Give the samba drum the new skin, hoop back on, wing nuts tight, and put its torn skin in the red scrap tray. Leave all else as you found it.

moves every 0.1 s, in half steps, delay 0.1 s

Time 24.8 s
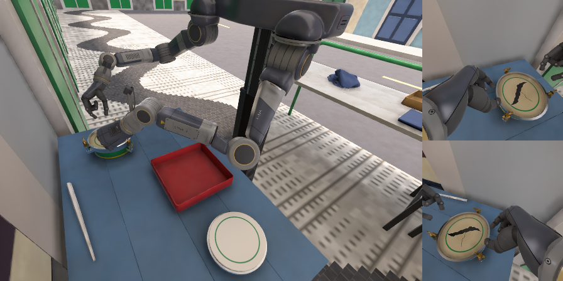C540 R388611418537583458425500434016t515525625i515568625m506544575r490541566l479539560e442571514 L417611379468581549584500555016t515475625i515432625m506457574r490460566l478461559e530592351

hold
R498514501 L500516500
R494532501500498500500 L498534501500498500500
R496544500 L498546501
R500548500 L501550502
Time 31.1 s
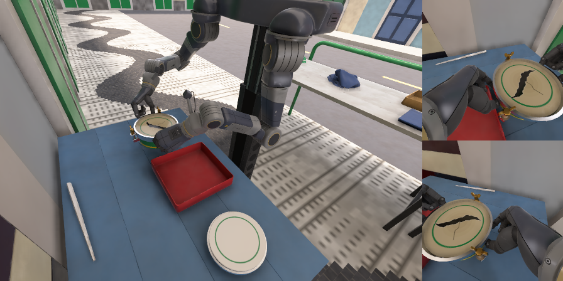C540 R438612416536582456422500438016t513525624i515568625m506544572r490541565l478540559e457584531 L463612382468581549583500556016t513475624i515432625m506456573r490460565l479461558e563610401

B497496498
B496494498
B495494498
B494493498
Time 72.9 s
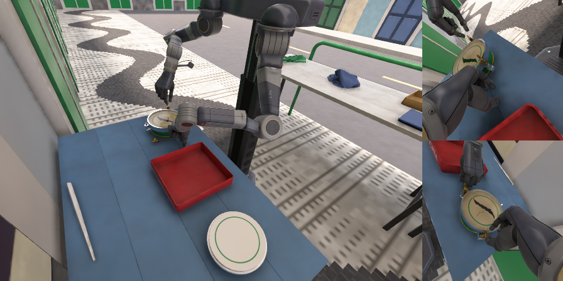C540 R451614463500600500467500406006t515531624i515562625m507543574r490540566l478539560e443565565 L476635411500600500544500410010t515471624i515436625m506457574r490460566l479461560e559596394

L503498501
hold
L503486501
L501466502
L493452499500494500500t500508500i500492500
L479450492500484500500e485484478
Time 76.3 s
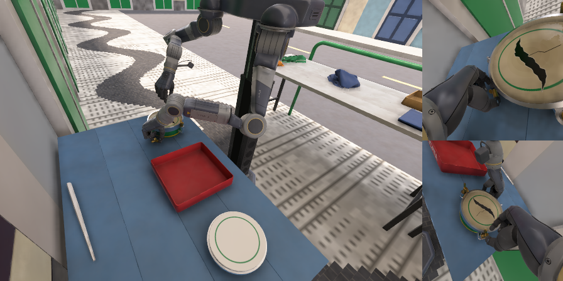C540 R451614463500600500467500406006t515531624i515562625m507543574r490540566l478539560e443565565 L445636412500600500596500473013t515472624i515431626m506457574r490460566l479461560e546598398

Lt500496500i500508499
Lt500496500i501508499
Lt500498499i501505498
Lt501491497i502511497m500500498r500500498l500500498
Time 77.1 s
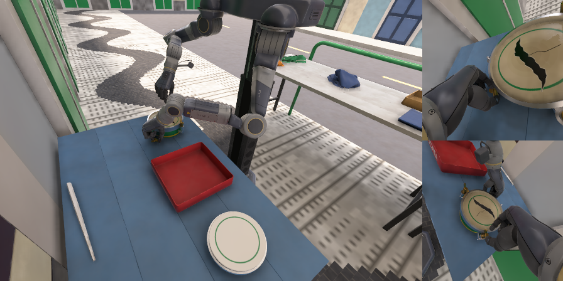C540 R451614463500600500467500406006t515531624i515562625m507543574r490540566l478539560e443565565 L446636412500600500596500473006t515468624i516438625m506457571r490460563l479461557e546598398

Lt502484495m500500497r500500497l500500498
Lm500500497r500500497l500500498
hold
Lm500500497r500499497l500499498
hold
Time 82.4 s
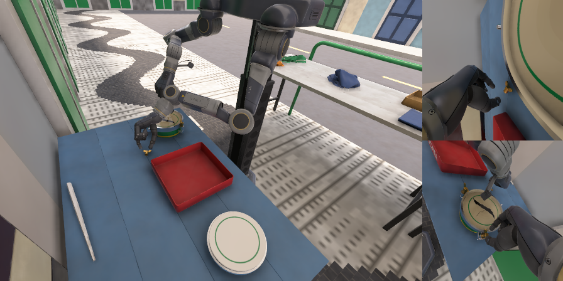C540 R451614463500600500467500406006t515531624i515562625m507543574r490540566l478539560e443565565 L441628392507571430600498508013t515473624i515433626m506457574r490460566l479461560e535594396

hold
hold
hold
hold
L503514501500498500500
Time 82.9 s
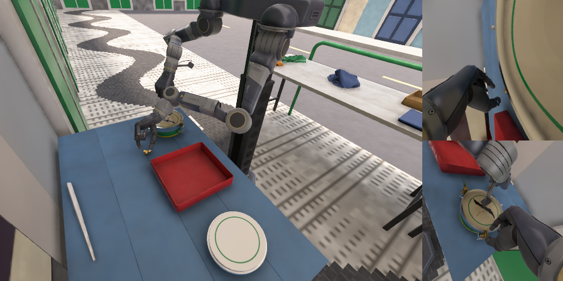C540 R451614463500600500467500406006t515531624i515562625m507543574r490540566l478539560e443565565 L441628391509568427599500512013t515473624i515433626m506457574r490460566l479461560e533595398

L503528501500496500500
L503530501
L502524499
L502522499501500502500
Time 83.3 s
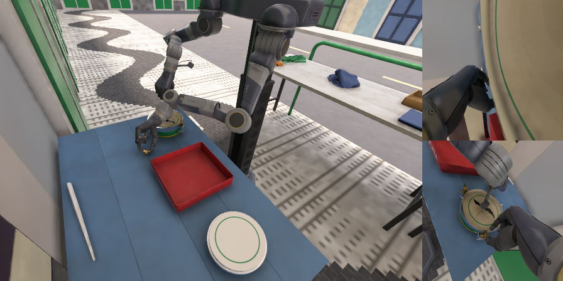C540 R451614463500600500467500406006t515531624i515562625m507543574r490540566l478539560e443565565 L441633391511568427599500514013t515473624i515433626m506457574r490460566l479461560e533595399

L503518501
L503510501
L501502502500500500500
hold
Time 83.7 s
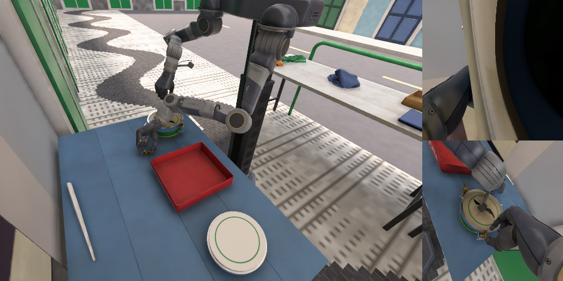C540 R451614463500600500467500406006t515531624i515562625m507543574r490540566l478539560e443565565 L441637391510568427599500514013t515473624i515433626m506457574r490460566l479461560e533596400

L502500499t501495500i501505500
Lt501494500i501506500
hold
Lt500495500i501507500
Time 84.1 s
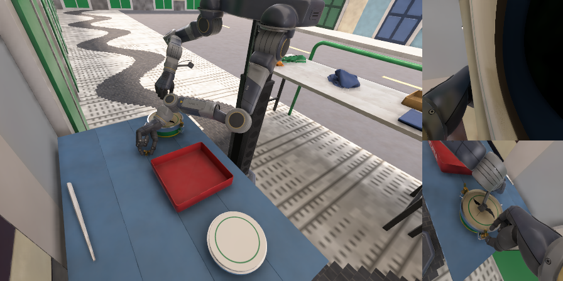C540 R451614463500600500467500406006t515531624i515562625m507543574r490540566l478539560e443565565 L441636392510568427599500514009t515470624i515436626m506457574r490460566l479461560e533596400

Lt500495500i501507500
Li501508499
Lt500499500i501508499
Lt501494498i502510497m500500499r500500499l500500499
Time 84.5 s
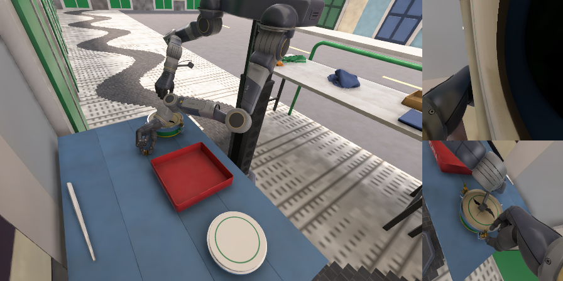C540 R451614463500600500467500406006t515531624i515562625m507543574r490540566l478539560e443565565 L440636392510568427599500514003t515466625i515440627m506457574r490460566l479461560e533596400

Lt502486495i503515494m500500497r500500497l501500497
Lt502481493i503519492
Lm500500497r500500497l501499497
Lm500500497r500500497l501500497
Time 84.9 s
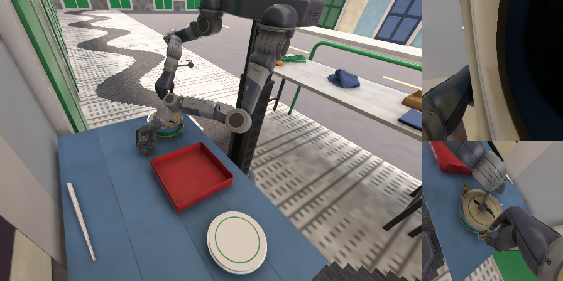C540 R451614463500600500467500406006t515531624i515562625m507543574r490540566l478539560e443565565 L440636392510568427599500514000t515465624i516442626m506456572r490460564l479461557e533596400

Lm500500497r500500497l500500498
Lm500500497r500500497l500500498
hold
Lm500500497r500499497l500499498
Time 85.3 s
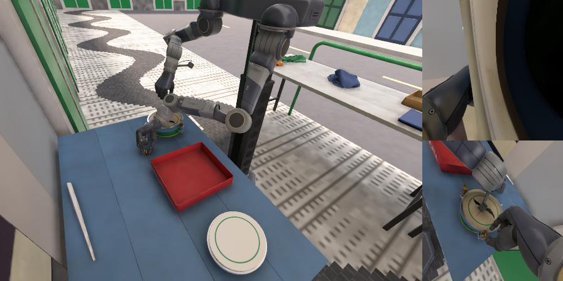C540 R451614463500600500467500406006t515531624i515562625m507543574r490540566l478539560e443565565 L441636392510568427599500514000t515464624i516442626m507456568r490460560l479460554e533596400

hold
L504498498
L504480500m500500497r499499498l500499498e496492491
L503462501503500501500t502486495i503516494
L501462502517502499500t501491497i502511496m500499498
L499474503532504498500t501492498i502509497r500498499
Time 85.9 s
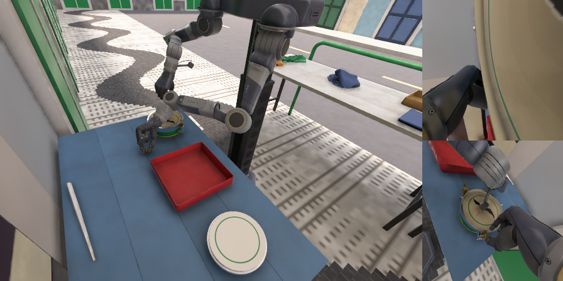C540 R451614463500600500467500406006t515531624i515562625m507543574r490540566l478539560e443565565 L441633392510569428599500514000t515464624i516442626m507456564r490459556l478459551e533595399

L499484503544506499500
L499490503550508499500r500499500
L499492503555510499500t501490497i501510497
L499494503555510499500t501491497i500509497
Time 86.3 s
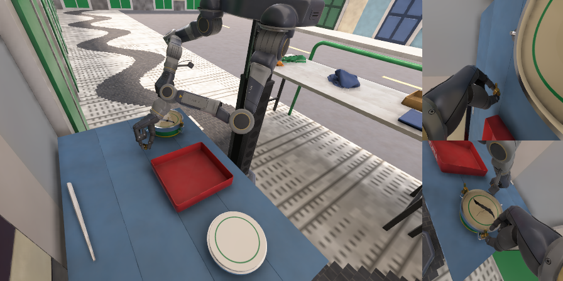C540 R451614463500600500467500406006t515531624i515562625m507543574r490540566l478539560e443565565 L440630393509587452599495509002t515465625i516442626m507455563r490457556l478459551e535594396

L499496503553508499500t502490497i501510497e506490480
L498498505555508499500t501491497i501509497
L497498504555508499500t502489497i502511497
L498500505555508499500t501491497i501509497
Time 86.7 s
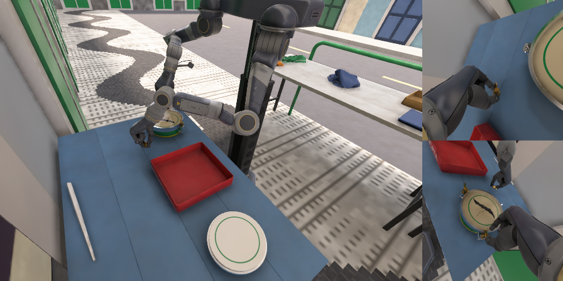C540 R451614463500600500467500406006t515531624i515562625m507543574r490540566l478539560e443565565 L439629395508599489600492499002t515465624i516442626m507455563r490457556l478459551e537592393

L498500505555508499500
L498500505555508500500
L496500506554508501500
L496502506553508499500
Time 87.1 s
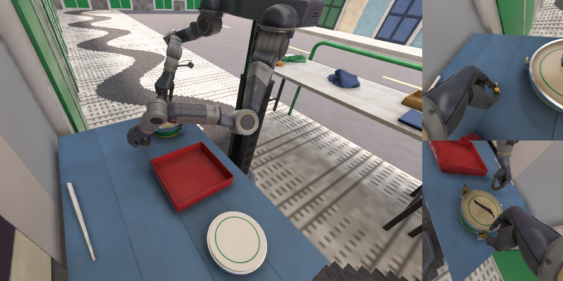C540 R451614463500600500467500406006t515531624i515562625m507543574r490540566l478539560e443565565 L438630398510595530599493490002t515465624i516442626m507455563r490457556l478459551e534590391

L497504504555508499500
L497508504552508498500
L498516505538506500500i502510497
L501524506522504501500t501489497i502512497
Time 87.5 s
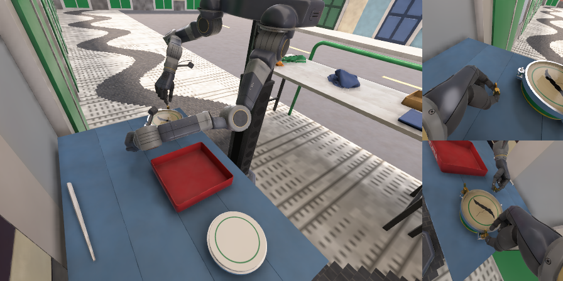C540 R451614463500600500467500406006t515531624i515562625m507543574r490540566l478539560e443565565 L437630400514576564598498481002t515465624i516442626m507455563r490457556l478459551e525586391

L503518505511500499500t501487496i502514496
Lt501491498i501509497
L504500500500500500500
L504498498
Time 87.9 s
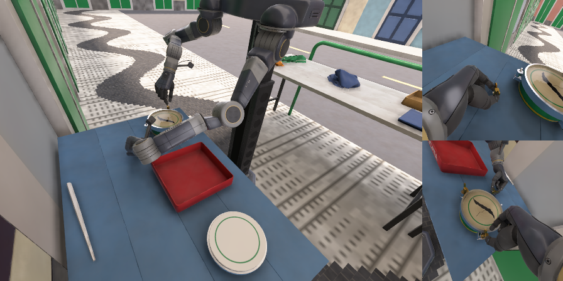C540 R451614463500600500467500406006t515531624i515562625m507543574r490540566l478539560e443565565 L437633401515568572598500480002t515465624i516442626m507455563r490457556l478459551e521584393

hold
L503500501
L503506501
L503514501
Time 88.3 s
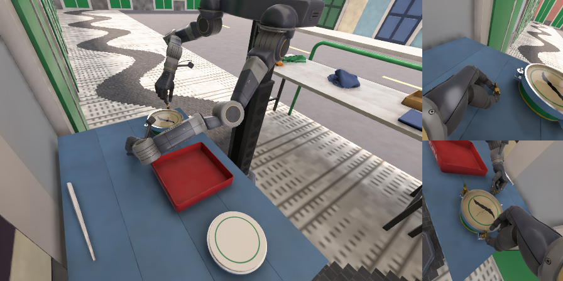C540 R451614463500600500467500406006t515531624i515562625m507543574r490540566l478539560e443565565 L437633400515568571598500480002t515465625i516442626m507455563r490457556l478459551e520584392

L503514501
L503512501
hold
hold
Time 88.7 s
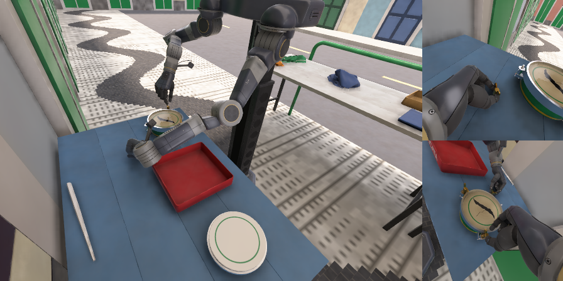C540 R451614463500600500467500406006t515531624i515562625m507543574r490540566l478539560e443565565 L437636401515568572598500480002t516465625i516442626m507455563r490457556l478459551e519583393

Lt500489497i502511497
Lt500487496i502513496
Lt500490497i501510497
Lt500497499i500503499
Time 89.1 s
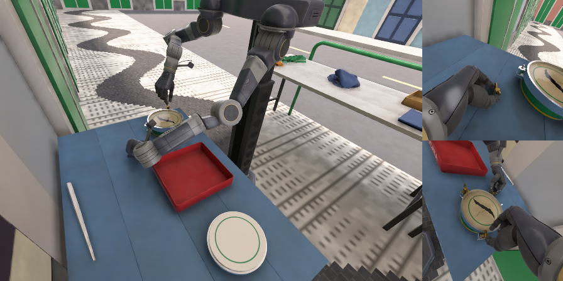C540 R451614463500600500467500406006t515531624i515562625m507543574r490540566l478539560e443565565 L437636400515568572598500480002t516465625i516442626m507455563r490457556l478459551e519583393

Lt500501500i500499500
Lt500502500i500497500
Lt500503500i500496500
Lt500504500i499495500
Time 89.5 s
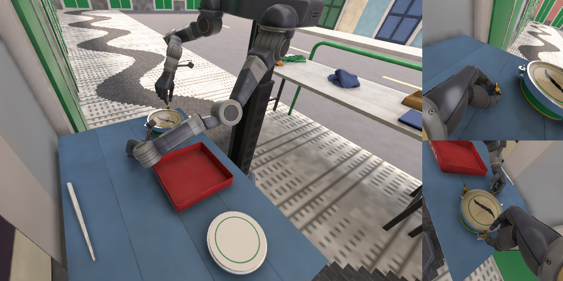C540 R451614463500600500467500406006t515531624i515562625m507543574r490540566l478539560e443565565 L437636400515568571598500480004t516467625i516441626m507455563r490457556l478459551e519583393

Lt499513499i499486499m500500502r500500503l500500503
Lt499516499i499483499m500501507r500501504l500501503
Lt498514499i499484499m500500505r500502507l501502506
Lt498509499i499490499m500500506l500501503
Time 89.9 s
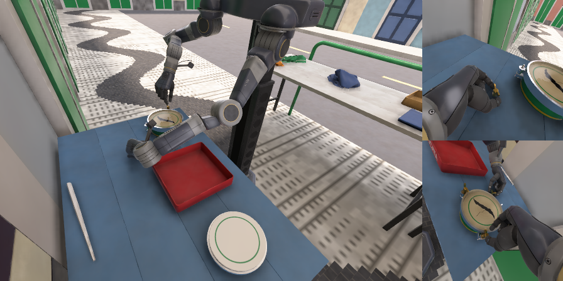C540 R451614463500600500467500406006t515531624i515562625m507543574r490540566l478539560e443565565 L437636400515568571598500480019t516477624i515430625m507456566r490458558l478459553e519583393

Lt499501500i500497500m499501506r500501506l501501505
Lt499496501i500501501m499501504r500501503
Lt499494501i500502501r500500501l501500502
Lm500500499
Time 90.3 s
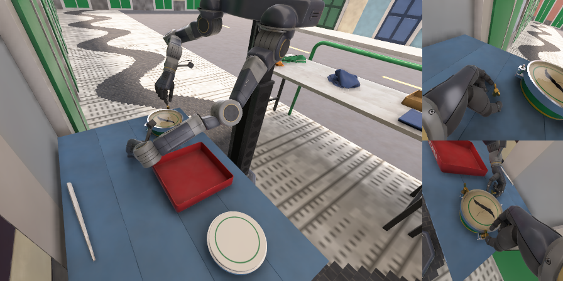C540 R451614463500600500467500406006t515531624i515562625m507543574r490540566l478539560e443565565 L437636400515568571598500480029t516483624i515423625m506457574r490460565l479461559e519583393

Lt499496500i500502500l500500499
Lr500500499
hold
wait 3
L500496491
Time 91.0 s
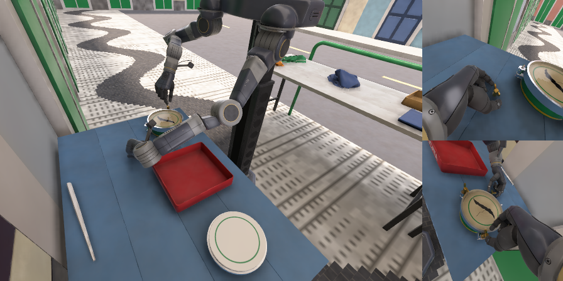C540 R451614463500600500467500406006t515531624i515562625m507543574r490540566l478539560e443565565 L437636400515568571598500480024t516479625i515424625m506457573r490460564l479461558e519583393

L498492481
L497482479492500502500i500501500
L500474487484500503500
L505466496478500504500t500501500i500503500m500500502r500500502l500500501
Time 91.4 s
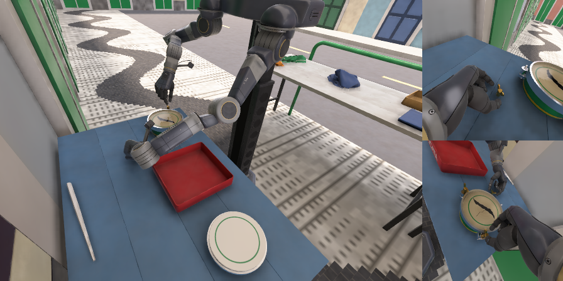C540 R451614463500600500467500406006t515531624i515562625m507543574r490540566l478539560e443565565 L436635397515570570598500480022t515478624i515425625m506457573r490460564l479461558e517580392

L503460501472500506500t500499500i500501500m500500501r500500501e542516487
L502458504468500508500
L503460505470500507500t500501500i500501500m500500501
L503462505472500506500
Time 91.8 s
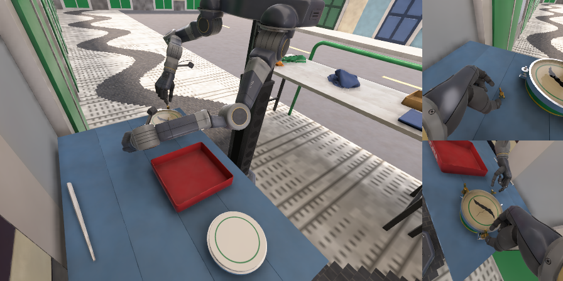C540 R451614463500600500467500406006t515531624i515562625m507543574r490540566l478539560e443565565 L436628396511583554598500480021t515477624i515426625m506457574r490460566l478461559e527585389

L503468505476500505500
L504480503486500502500
hold
hold
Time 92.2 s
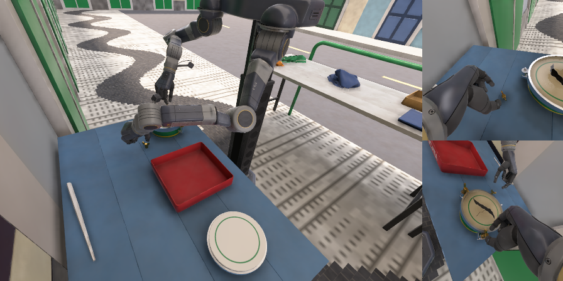C540 R451614463500600500467500406006t515531624i515562625m507543574r490540566l478539560e443565565 L436621396508592539598500480022t515479624i515427625m506457574r490460566l478461559e531586388

hold
L503474501
L507452506499506503500t500496500i499503500
L523458520494526507500t500490500i500511500
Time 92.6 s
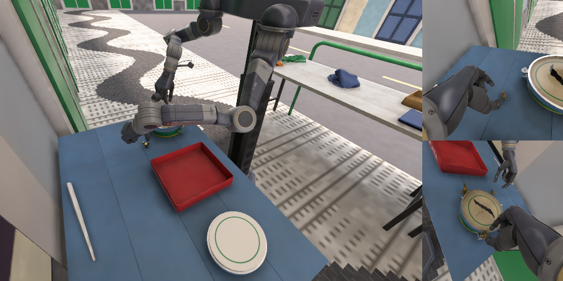C540 R451614463500600500467500406006t515531624i515562625m507543574r490540566l478539560e443565565 L436620396508592539598500480022t515479624i515427625m506457574r490460566l478461559e531586388

L540476539490550511500t500498500i500501500m500499499
L556486553488572517500t500498500i500502500m500499500e504496494
L567488563485586520500i500501500e506496493
L574490567484590523500t500498500i500504500m500500499e504500498
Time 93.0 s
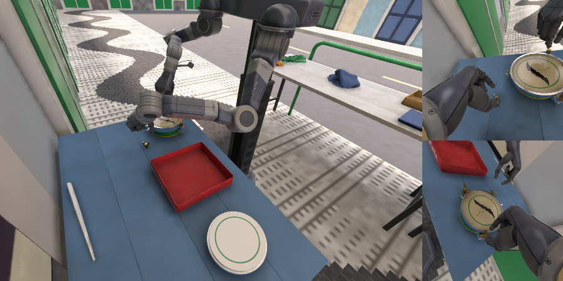C540 R451614463500600500467500406006t515531624i515562625m507543574r490540566l478539560e443565565 L444613403512595529585505448015t515474624i515431625m506456574r490460566l478461559e532585386

L574492569486592522500t500497500m500501500e501500502
L576492568485592520500e498500501
L575492566485590520500m500500499e497500499
L567498559488584517500i500501500m500499500e495496498
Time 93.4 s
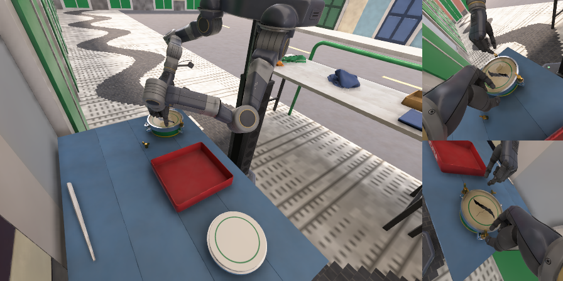C540 R451614463500600500467500406006t515531624i515562625m507543574r490540566l478539560e443565565 L460611417508599509531506405011t515471625i515435625m506457574r490460566l478461559e533585386

L557506551491574513500t500499500i500502500e493480486
L541512536496556506500t500498500m500500501e492472477
L528516522501538502500e489474481
L514510511502520499500i500502500e491484491
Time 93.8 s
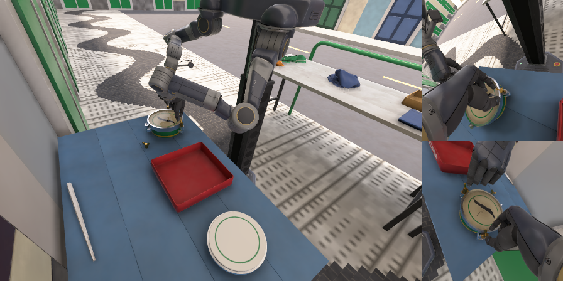C540 R451614463500600500467500406006t515531624i515562625m507543574r490540566l478539560e443565565 L471613427499600500477499403009t515470625i516436625m506456574r490460566l478461559e532582384

Lt500499500m500500499
L503500501m500500501
L503500501500500500500m500500501
Lm500500501
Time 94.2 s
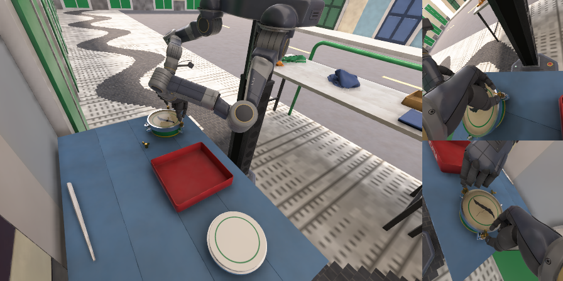C540 R451614463500600500467500406006t515531624i515562625m507543574r490540566l478539560e443565565 L473614429500600500468500405007t515469625i516438626m506457574r490460566l478461559e531580383

Le499482487
Le497466475
Le497458470
Le498466477
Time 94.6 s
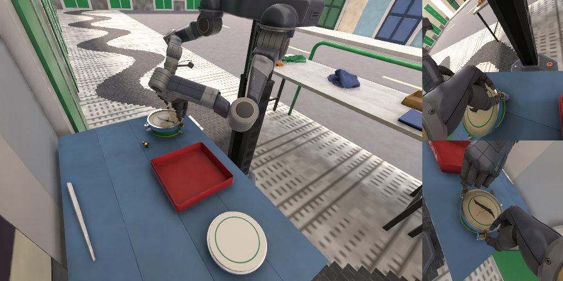C540 R451614463500600500467500406006t515531624i515562625m507543574r490540566l478539560e443565565 L473614429500600500468500405007t515469625i516438626m506457575r490460566l478461559e531576380

hold
hold
R503520501498484501500 L501520502500484500500
R503540501500464500500 L502540504500466500500
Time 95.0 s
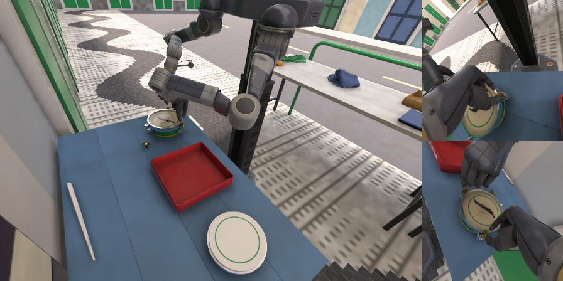C540 R451614463500600500469500405006t515531624i515562625m507543574r490540566l478539560e443565565 L473614429500600500469500405007t515469625i516438626m506457575r490460566l478461559e531572377

R501530502500448500500 L504530503500454500500
R503512501500438500500 L503510501498446501500e555524500
R503500501500436500500 L504500498500442500500e556520502
R500498500500436500500e467440467 L504498500501444502500
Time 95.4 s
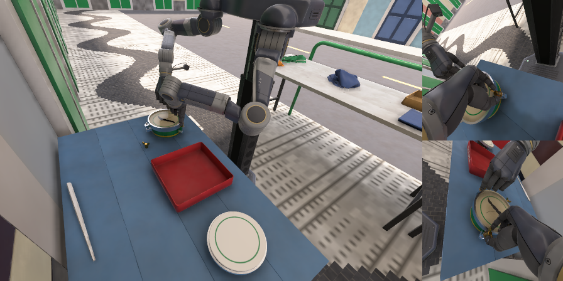C540 R451620463500600501509500400007t516531624i515563625m507543574r490540566l478539560e437552564 L473620429500600499506499400007t514469625i516438626m506457575r490460566l478461559e540579378

R500498500500438500500e488504479 L503498501501446502500
R503498501500436500500t498500500e499546483 L501498502500444500500
R504498500499422498500t498501500 L502500499499434498500t502500500i499501500
R504500500499406498500i500498500 L502500499497422499500
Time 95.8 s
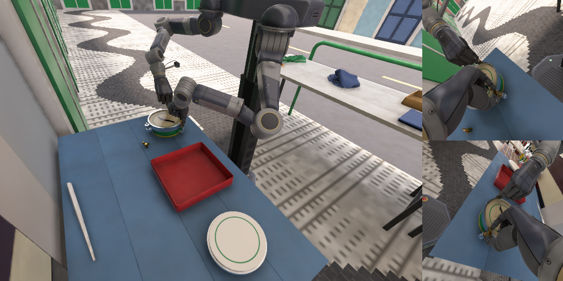C540 R451620463500600501555501416008t516531624i515563626m507543574r490540566l478539560e433549559 L473620429500600500547500412007t514469625i516437626m506457575r490460566l478461559e552584380

R504500500500400500500t498501500e470512417 L503500501498414501500i499501499
R504500500500398500500 L503500501500412500500
R503498501500398500500e473490400 L502500499500412500500
R503500501500398500500i500499499 L502500499500412500500
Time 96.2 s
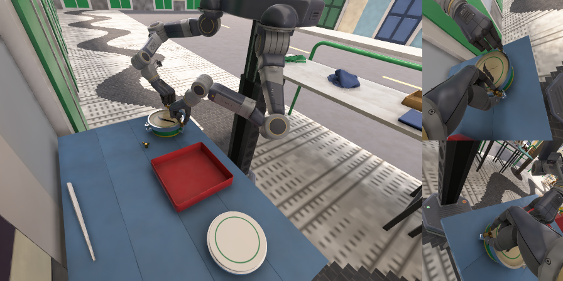C540 R451620463501600500597500477008t515530625i515562626m507543574r490540566l478539560e427553542 L473620429501600500591499458007t514469625i515438625m506457575r490460566l478461559e563593389

R503500501500398500500t498502499e486480396 L503498501498412501500t502499499
R502500499498400501500e492468398 L503500501498412501500
R502500499499408503500 L503500501500418500500
R503500501501416502500t498502499e504478425 L503500501499428498500m500500499
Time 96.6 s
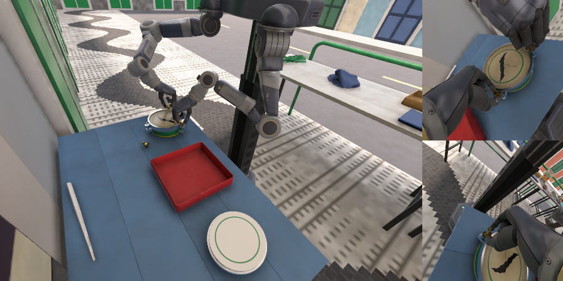C540 R451620463501600500587499550007t516531624i515561625m507543574r490540566l478539560e424548521 L473620429500600500597500523008t514470624i515438625m506457575r490460566l478461559e565603407

R501494502501434502500i500501501 L503494501499446498500t501498500
R501476502501480502500 L504480505499486498500i500499500m500500498r500500499l501500499
R501468502499526503500 L504472503497528499500
R501478502498560501500t498502500e493498550 L503480501497562499500
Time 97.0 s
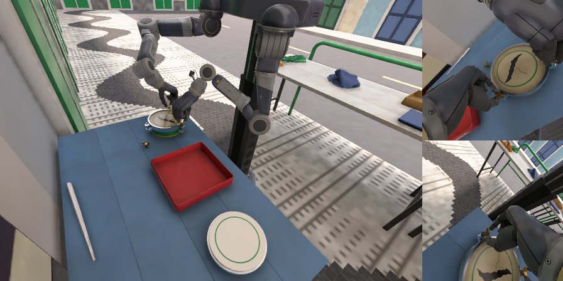C540 R451616463500600501568499573006t514532624i515562626m507543574r490540566l478539560e424545510 L473616429500600501589500546008t514470624i515438625m506456573r490460565l479461559e559608420

R501494502500580500500t501500501e495510569 L503494501499580498500
R501500502500594500500 L503502501500592500500
R501500502500604500500 L503502501500604500500
R501498502500608500500t501499500 L504500500502608499500
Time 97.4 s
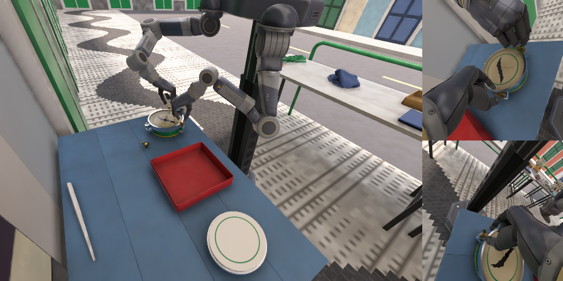C540 R451615463500600500598500519006t515532625i516562626m507543574r490540566l478539560e423547525 L473615429500600499599500485007t515469624i516438625m506456573r490460565l479461558e562604407

R503498501500608500500e522512609 L503500501502610499500
R503500501500608500500 L500498500502610499500
R501500502500608500500e531490594 L500496500503608501500
R501498502500598500500 L500496500503598501500
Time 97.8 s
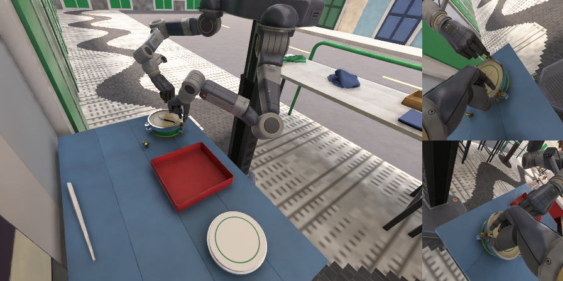C540 R451615463500600501580500440007t515531625i516562626m507543574r490540566l478539560e428550548 L473615429501600499556499417007t515469624i516438625m506456573r490460565l479461558e556591387

R501498502500582500500e519468549 L500498500501584502500
R503500501498574501500 L500500500501576502500
R505500502500570500500e514490529 L502500499500570500500
R507498501499568498500e529550533 L503500501500568500500
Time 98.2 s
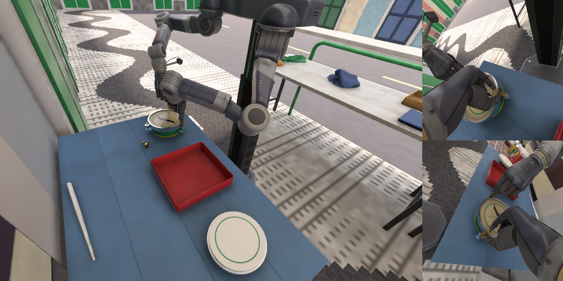C540 R451615463500600501530501405007t515531625i516562626m507543574r490540566l478539560e433543561 L473615429500600500496500400007t515469624i516438625m506456573r490460565l479461558e541581380

R504498500500568500500e540590528 L503498501500568500500
R502498499501574502500 L503498501500574500500
R499500498501586502500 L503500501500584500500e420432500
R499500498499596503500 L503500501500594500500e411408500
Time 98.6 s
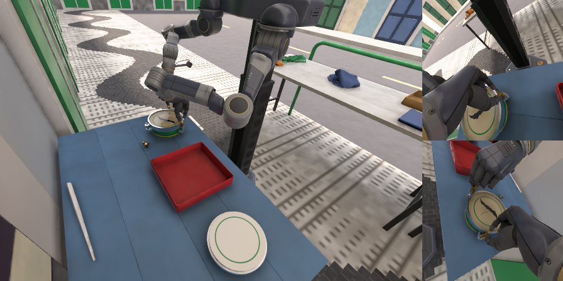C540 R452615463501600501477501403007t515531625i516562626m507543574r490540566l478539560e441559566 L473615429500600500444500417007t515469624i516438625m506456573r490460565l479461558e526574380

R497498499501604502500 L501500497500600500500e415424520
R500502500501590502500 L500504500500586500500
R503522501501536502500 L502522499500534500500
R503534501503476501500 L504532500500476500500
